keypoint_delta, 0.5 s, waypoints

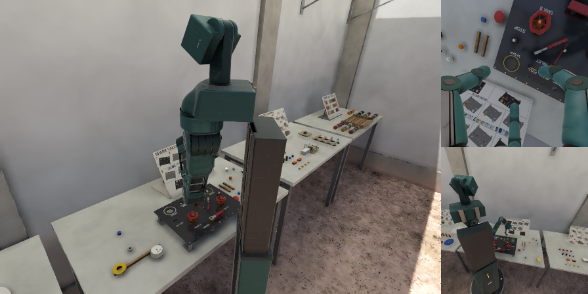R -61 661 1126, 17 96 20, -77 26 -58, 89, tips 0 -53 152, 46 26 152, -46 26 152. Base. Camera 899, 2 42 91, 100 -4 0

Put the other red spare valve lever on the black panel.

R549604529476531462462486455t500500500i500500500m500500500 B500500500
